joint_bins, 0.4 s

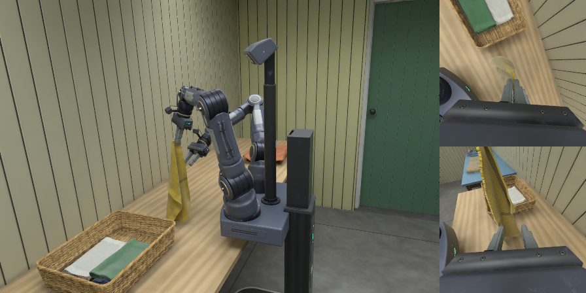R joints 55 33 72 125 3 20 -71, 414 -44 1091, 28 80 -53, 95 -33 1, 37. L joints -39 11 5 93 -31 81 105, 398 67 1240, 31 6 -95, 81 -53 23, 3. Torso joints 570. Base. Camera -350 1312 1612, 38 -88 -28, -92 -38 -5

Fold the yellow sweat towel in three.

107 131 117 143 134 80 139 86 128 128 128 128 128 128 128 8 128 128 128 128
